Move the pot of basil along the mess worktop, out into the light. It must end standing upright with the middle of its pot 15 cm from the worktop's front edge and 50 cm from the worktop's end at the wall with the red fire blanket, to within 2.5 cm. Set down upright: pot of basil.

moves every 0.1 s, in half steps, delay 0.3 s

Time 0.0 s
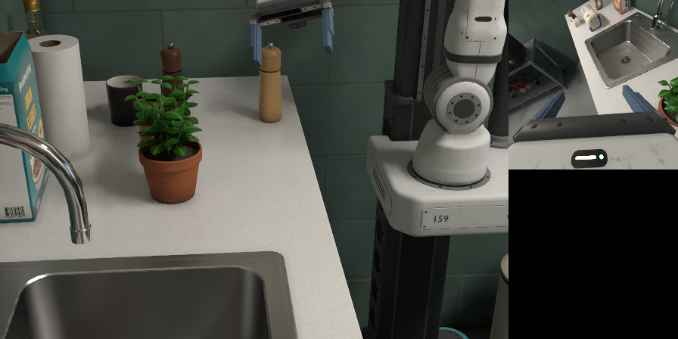C527 R521605556499558419405526520110e610541602

hold
R498502500500504500500
R496504498502510502500
R491508495502520504500
R487510490503530506500
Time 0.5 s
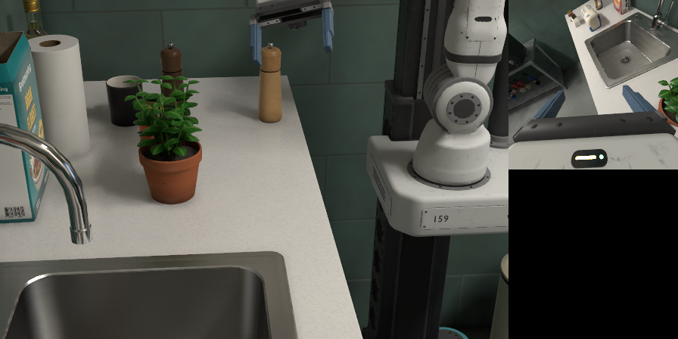C527 R521605556498558419406526521110e611541602

R483514490503536506500
R481516490503540506500
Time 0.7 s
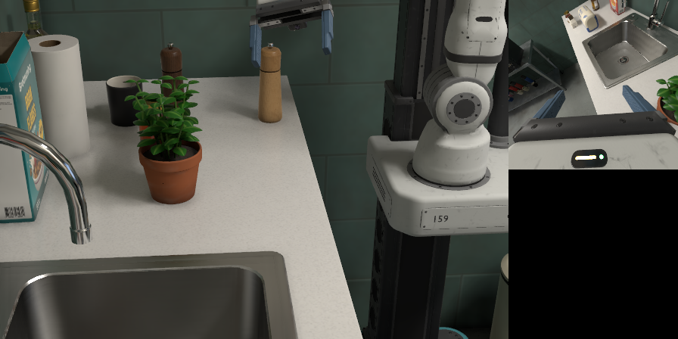C527 R520606556493559420407524526110e613542602

R481518492501540506500
R479518491501542506500
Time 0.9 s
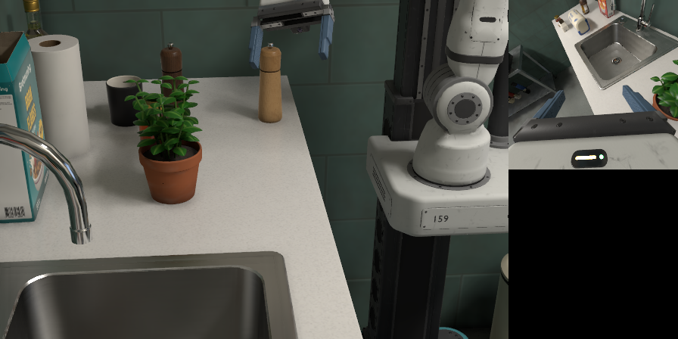C527 R518608554479560423411521541110e618542602

R481518490500542504500
R481520490498540504500
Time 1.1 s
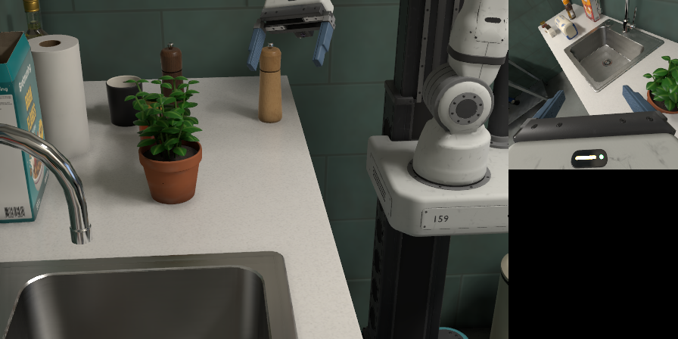C527 R516610553467560427418519553110e622543603

R479522489498540502500
R479524489498542502500
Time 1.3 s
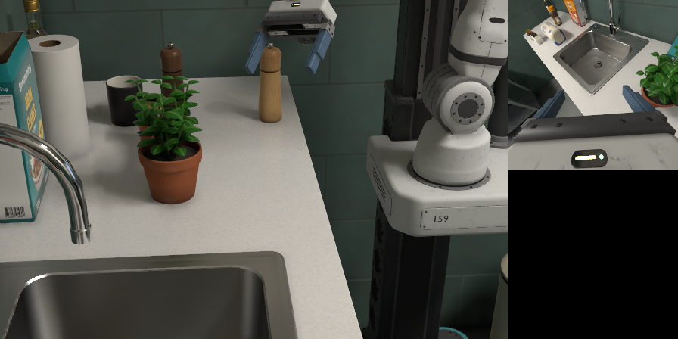C527 R514612552456559433426519565110e625543605

R479524489498542502500
R479528489498540502500
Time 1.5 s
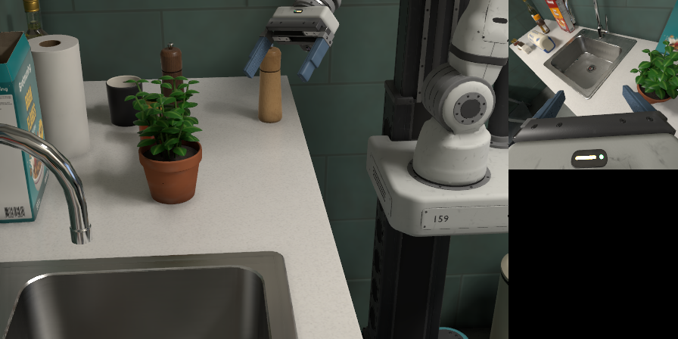C527 R512614551447559439435518574110e627544607

R477528489498540502500
R477530489500540502500
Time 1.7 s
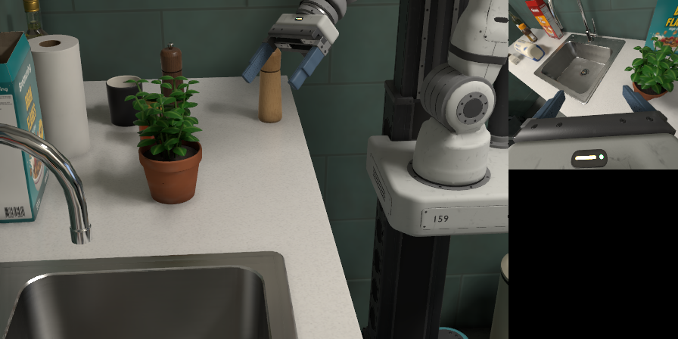C527 R510617550438558447447518583110e627544609

R479530489502540504500
R479532491502542504500
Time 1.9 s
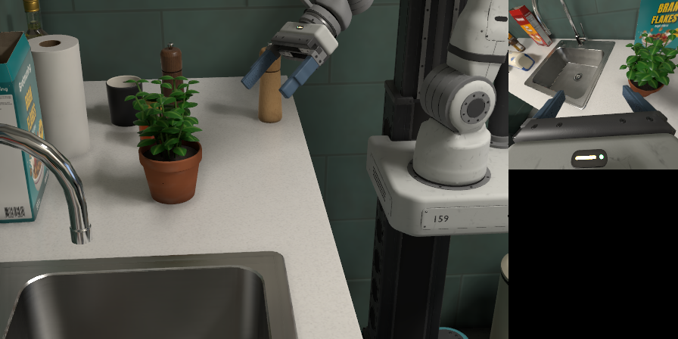C527 R508620550433558454455519588110e624544611

R477534491503542504500
R477534493505540507500
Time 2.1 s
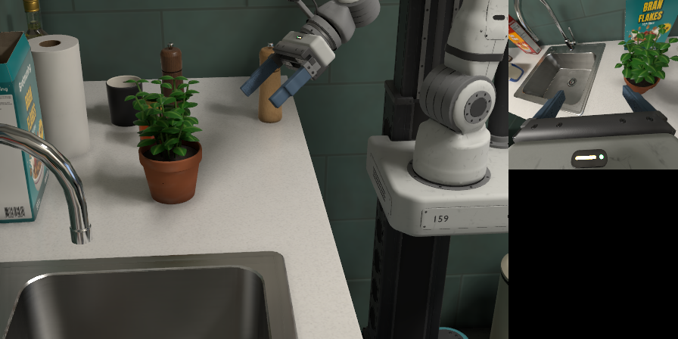C527 R506623549426557464468518593110e619543611

R477534493507538509500
R476534495509538509500
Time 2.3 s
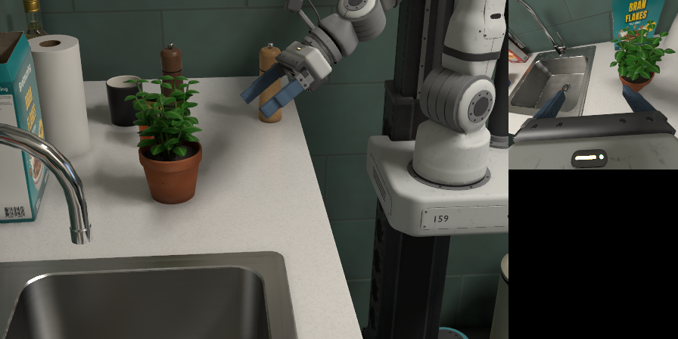C527 R504626548421556475482516597110e613542609

R478534495511538511500
R478534497510538513500
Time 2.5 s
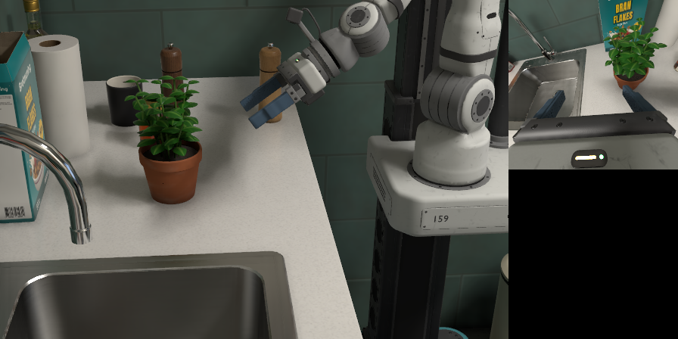C527 R501630547417555488494513599110e606541604

R478532499512536516500
R476532501512536516500
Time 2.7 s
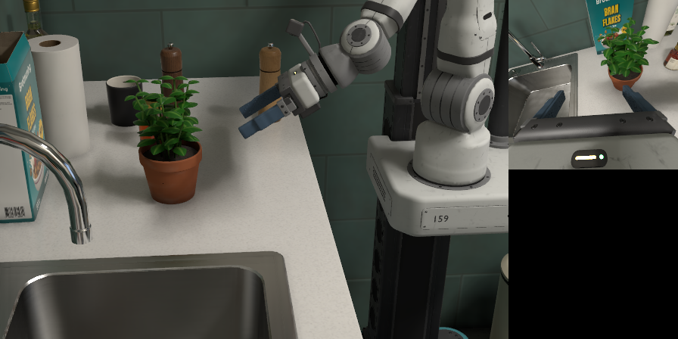C527 R499633547415552501507510599110e599541597

R476532501514534516500
R476532501514534518500
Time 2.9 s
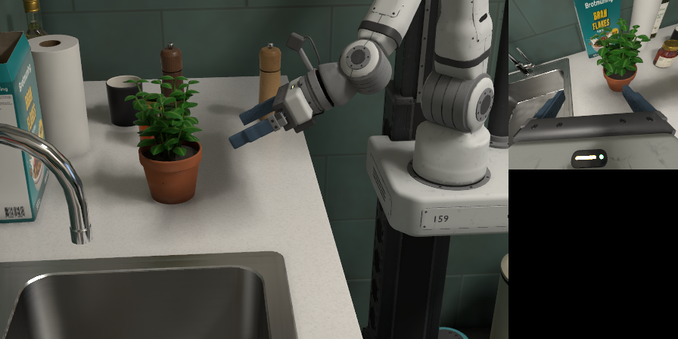C527 R497637547413546517522505597110e593543588

R475534503516532520500
R475534505516532520500
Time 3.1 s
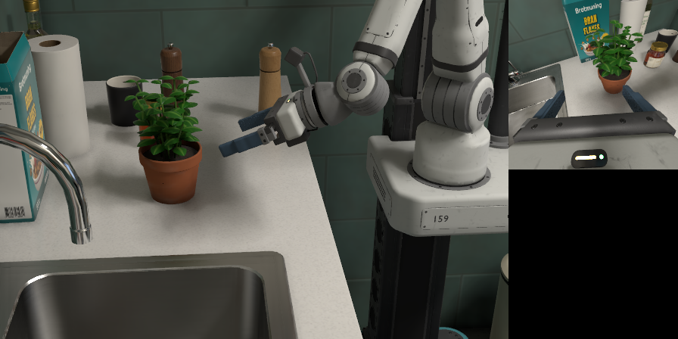C527 R494640547413540530533502594110e586545579

R473534507516532520500
R473534511514532522500
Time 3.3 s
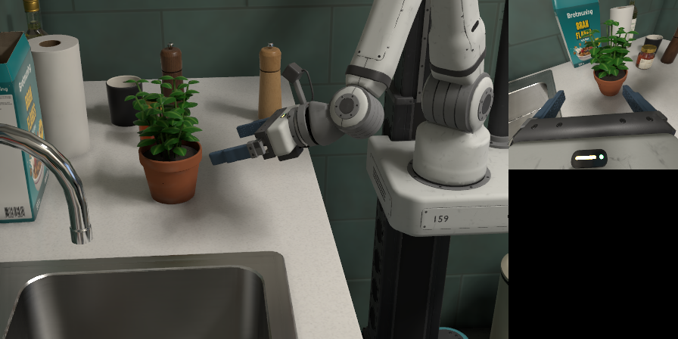C527 R492643548414534539541500591110e579549570

R468534512514530522500
R468534514514530522500
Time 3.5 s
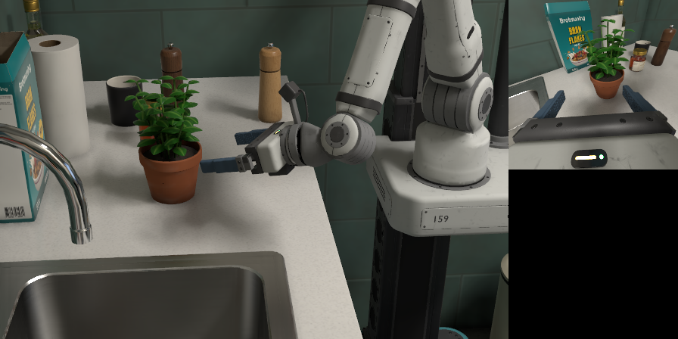C527 R489647549418524552553498585110e573555562

R472528515510524517500
R480522512507516513500
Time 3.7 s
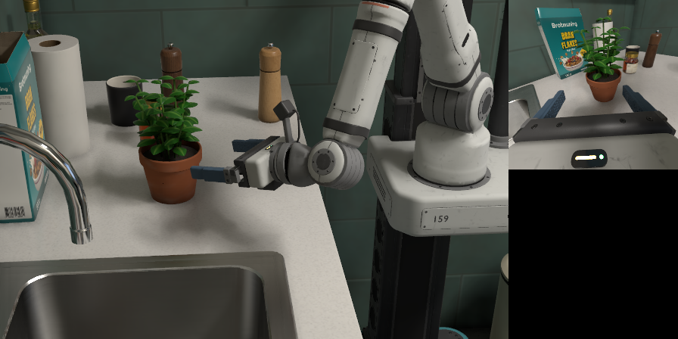C527 R487650550421517559560498580110e566561554

R491510509503508508500
R496504503502504504500
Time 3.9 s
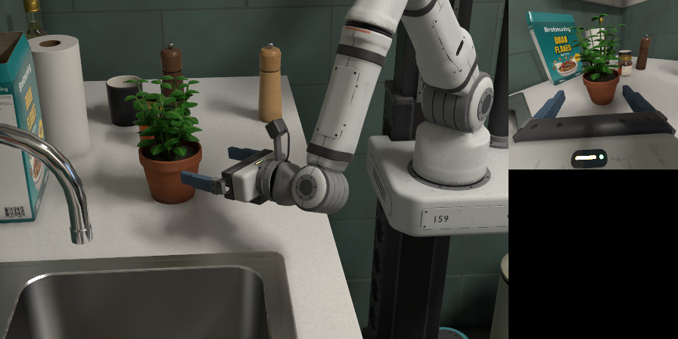C527 R484653551426509567567499574110e560568549

hold
hold
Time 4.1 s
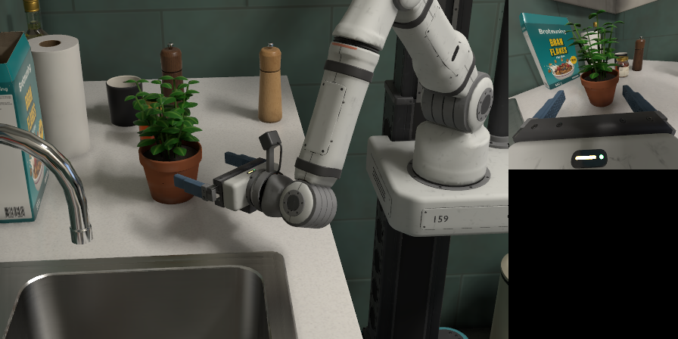C527 R483654552429506570570500572110e557571548

R498502504
R490512513500504500500
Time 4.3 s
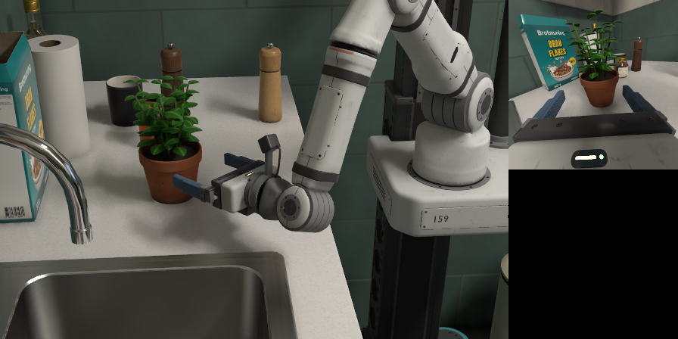C527 R482654552429505570570500571110e557571547

R479524528500508500500
R462538550500512500500
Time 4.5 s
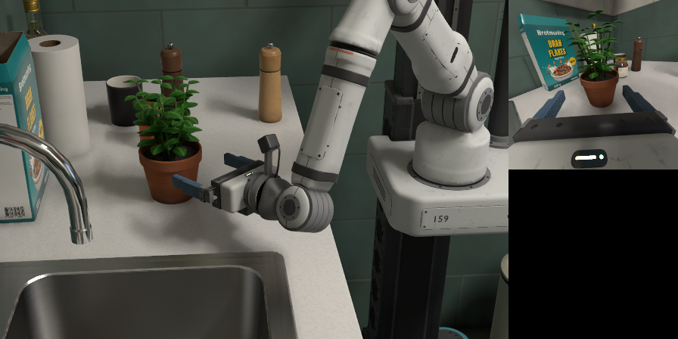C527 R482654552429505570570500571110e557571547

R450544566500516500500
R445540576500516500500
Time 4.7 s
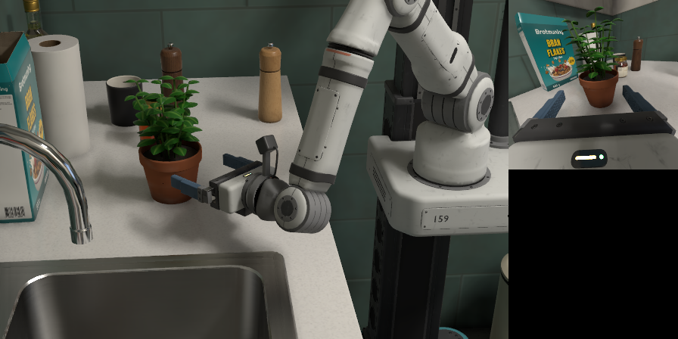C527 R480657556431505573573500569110e554573547

R445528574500514500500
R452514563
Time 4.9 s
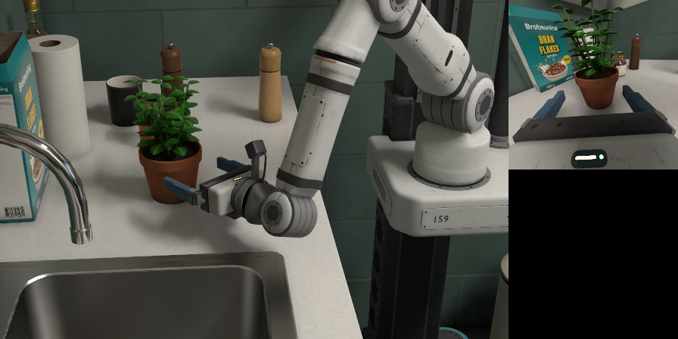C527 R475662563436505577577500564110e549577549

R462506550
R474502533
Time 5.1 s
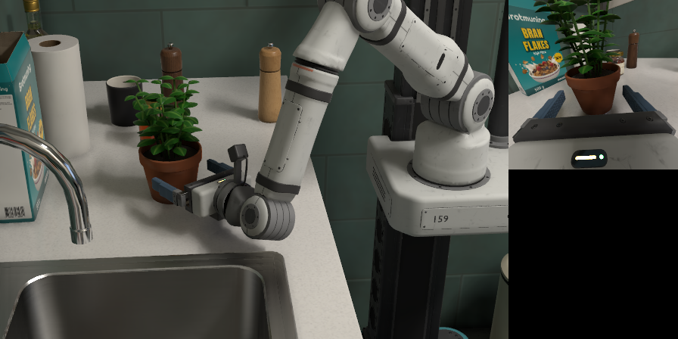C527 R471664569439505579579500561110e543580551

R485502520
R493500509
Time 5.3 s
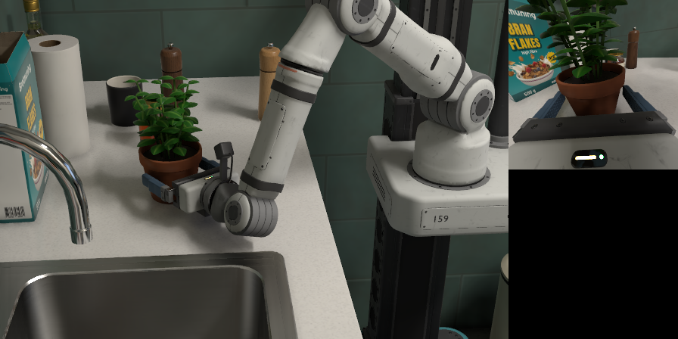C527 R466665574440505580580500560110e540580554

hold
hold
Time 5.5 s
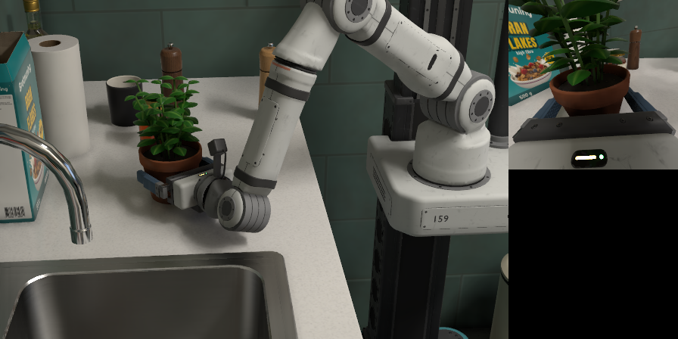C527 R465665577440505579580500561110e539581556

R500500500500500500492
hold
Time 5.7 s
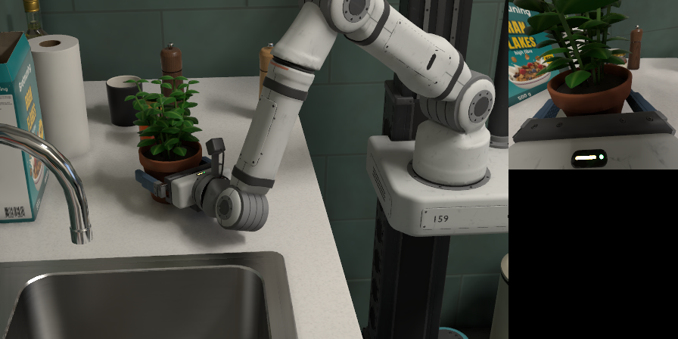C527 R464665577439505579580500561110e539580556

hold
hold
R500500500500500500492
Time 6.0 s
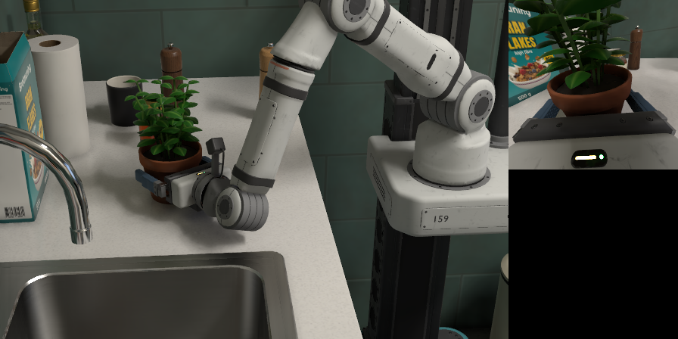C527 R464665577439505579579500561110e539581556

hold
hold
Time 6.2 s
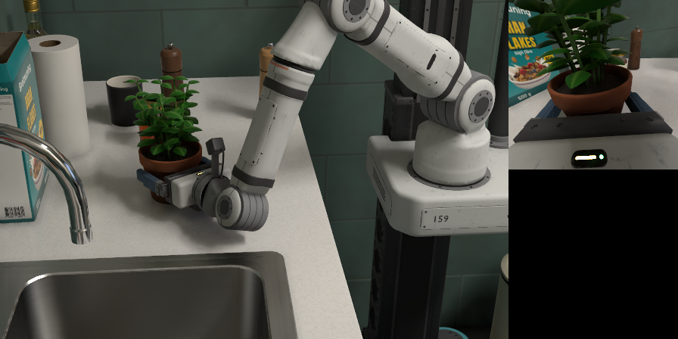C527 R464665577439505579579500561102e539581556

hold
R500500500500500500492
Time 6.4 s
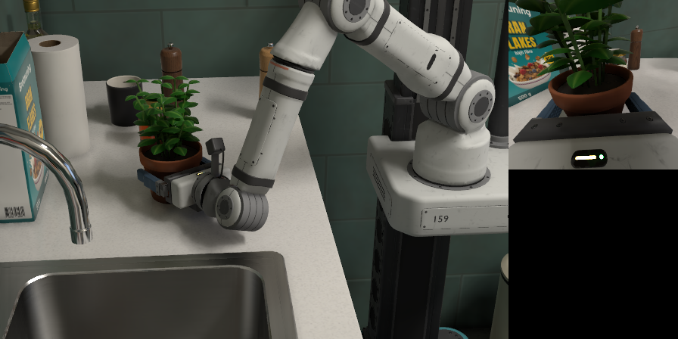C527 R464665577439505579579500561100e539581556

hold
hold
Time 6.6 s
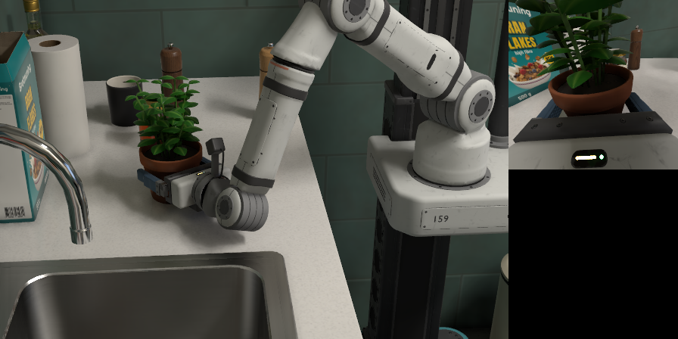C527 R464665577439505579579500561100e539581556

R502490502500502500500
R507480507500504500500
R521468523500510500500
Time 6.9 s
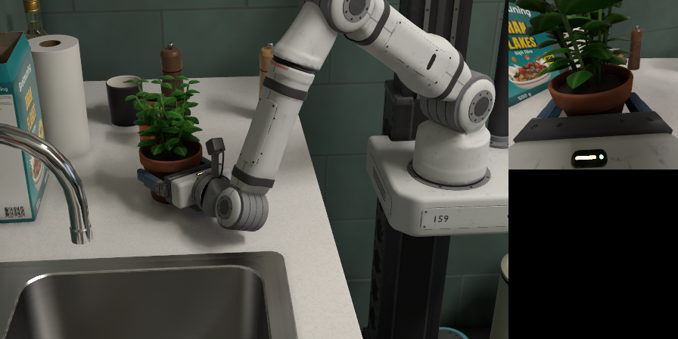C527 R464665577439505579579500561100e539581556

R538462539500518500500
R556466557500528500500
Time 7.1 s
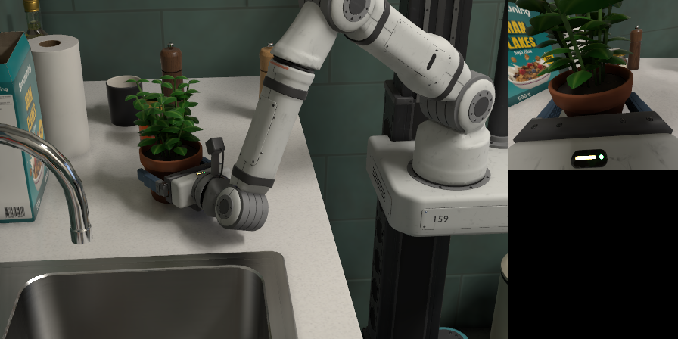C527 R465664577440506580580500560100e539580557

R568474571500534500500
R575484578502536502500
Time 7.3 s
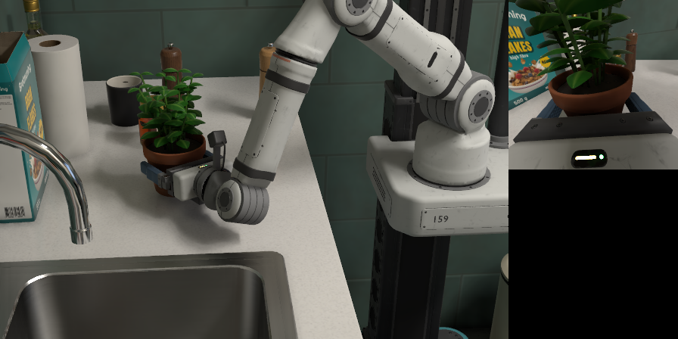C527 R470660582447506584585500553100e541577558

R575490578502538502500
R572496573500536500500
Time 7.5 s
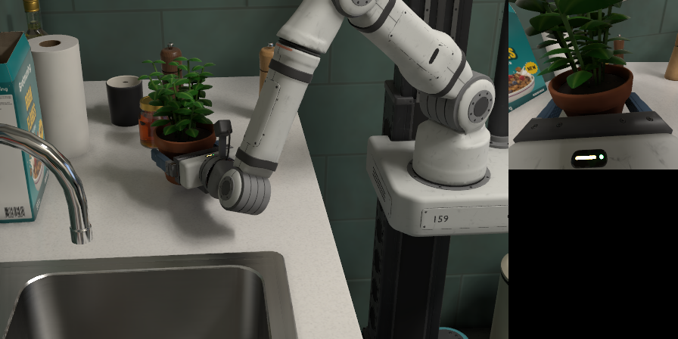C527 R475658587454506589589500546100e542574561

R567500566500534500500
R556510555500528500500
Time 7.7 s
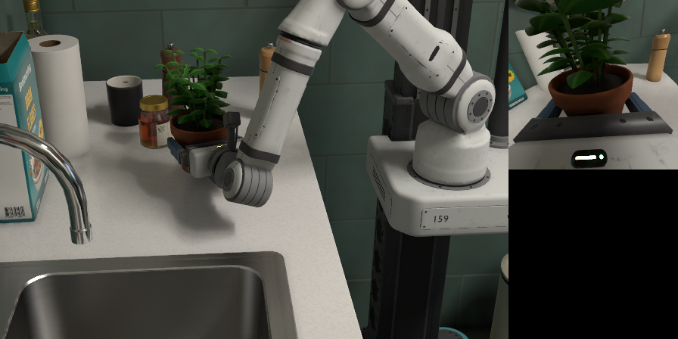C527 R483657595466505594594500534100e542572563

R541520541500522500500
R523522523500512500500
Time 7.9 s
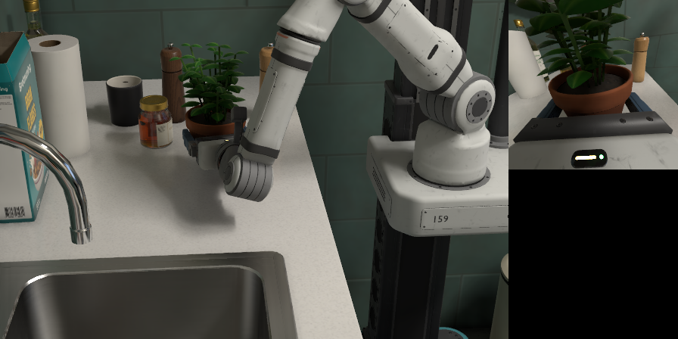C527 R490657602477505597597500523100e542571566

R511518511
R504510502500502500500
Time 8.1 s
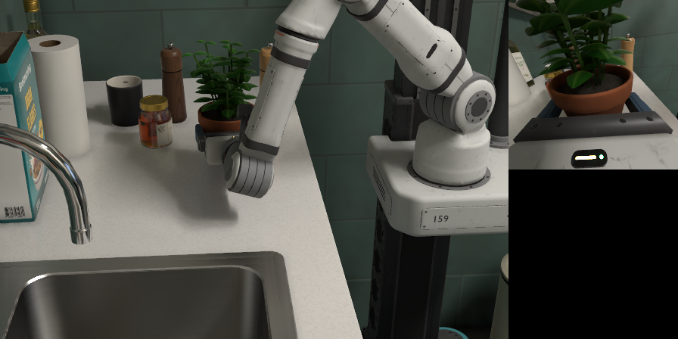C527 R494659606485506599599500515100e541572567

hold
hold
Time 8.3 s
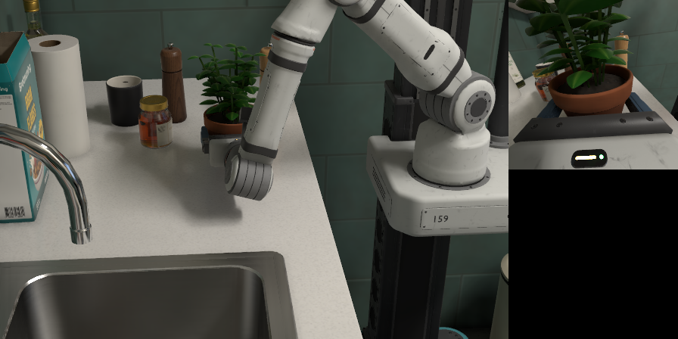C527 R496661607487505599599500513100e539573567

hold
R500500500
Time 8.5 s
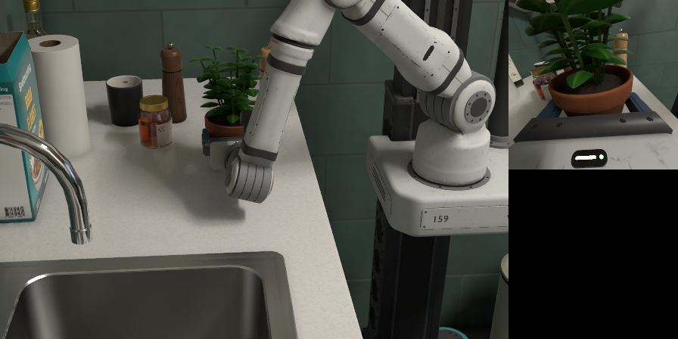C527 R496662607488505599599500512100e539574567

R500504500
R500508500
R500510500
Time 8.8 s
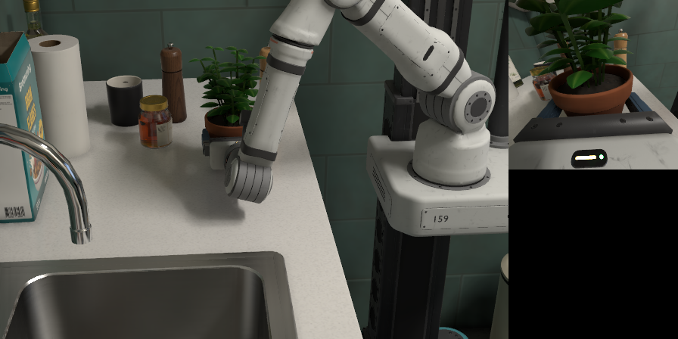C527 R496662607488506599599500512100e539574567

R500510500
R502510500
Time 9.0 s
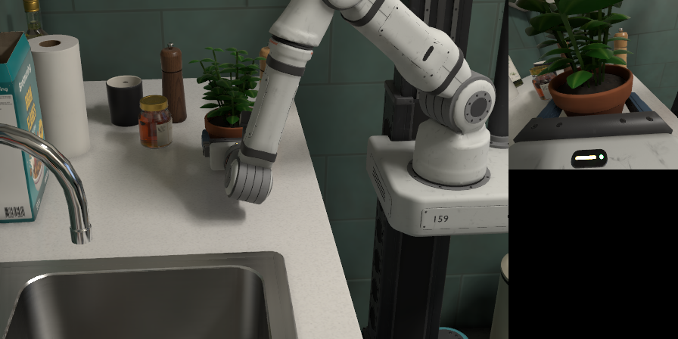C527 R496663607488506599599500512100e538574567

R502510500
R502510500
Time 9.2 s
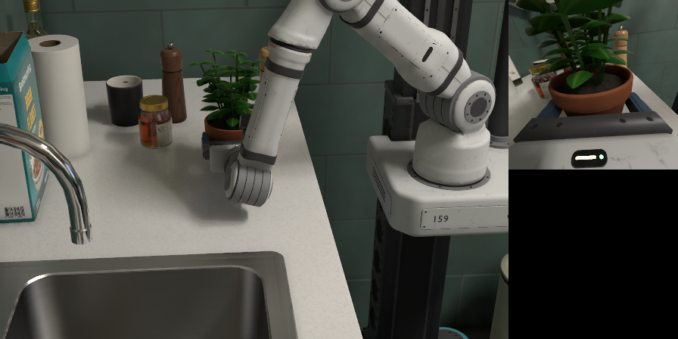C527 R496664607488505599599500512100e537575566

R500498500
hold
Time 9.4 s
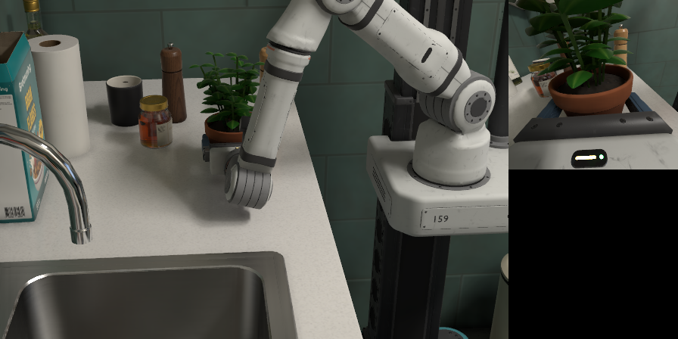C527 R496665607488505599599500512100e537576566

hold
hold
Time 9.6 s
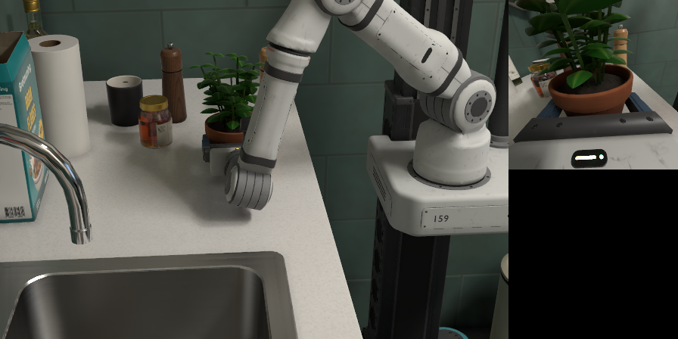C527 R496665607488505599599500512100e537576566

hold
hold
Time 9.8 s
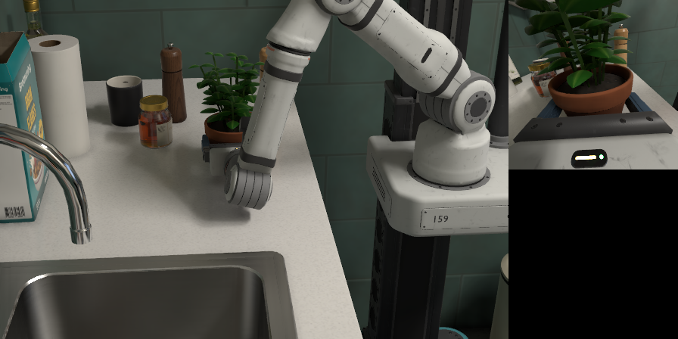C527 R496665607488506599599500512100e537576566

R502498500500500500510
hold
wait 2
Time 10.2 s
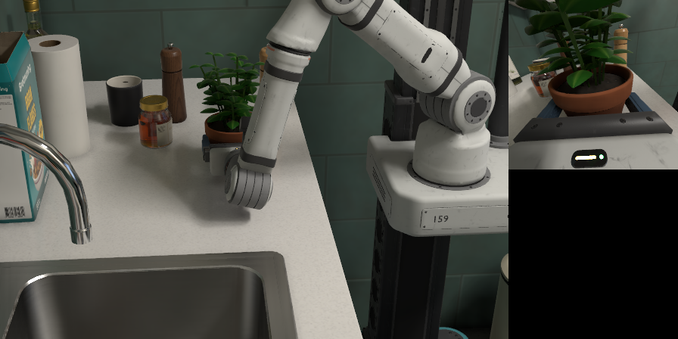C527 R496665607488506599599500512100e537576566

hold
hold
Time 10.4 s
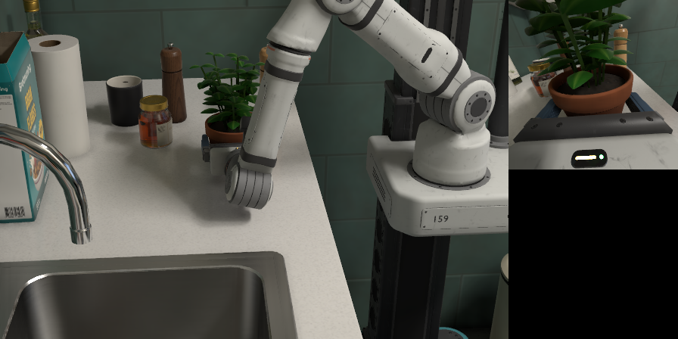C527 R496665607488506599599500512110e537576566

R501500492
R503500478
R508498451
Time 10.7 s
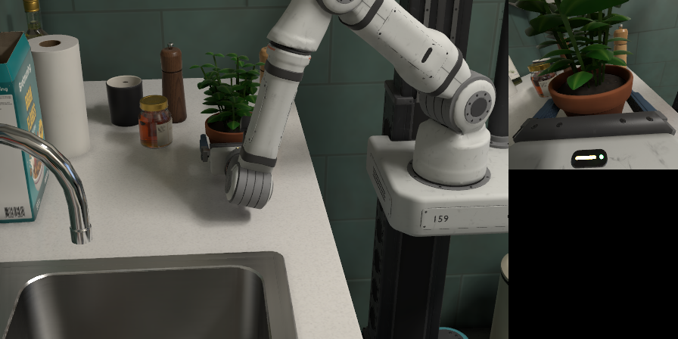C527 R496665607488506599599500512110e537576566

R512494421
R516482399
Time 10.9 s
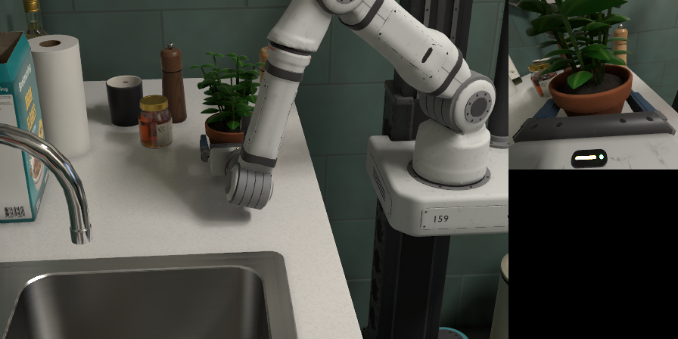C527 R496665606488506599599500512110e537576565

R517464395
R515452411
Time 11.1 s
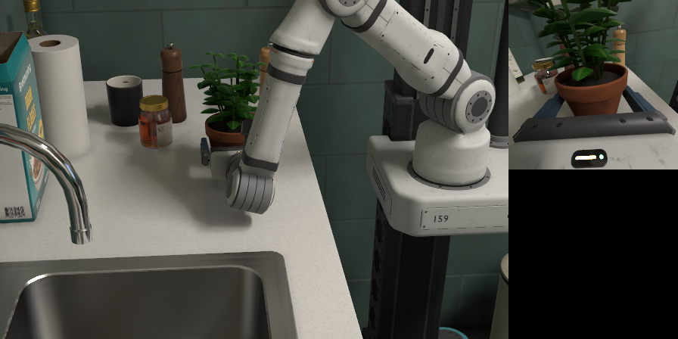C527 R497664598487506599599500513110e539577561

R511454439
R506466466
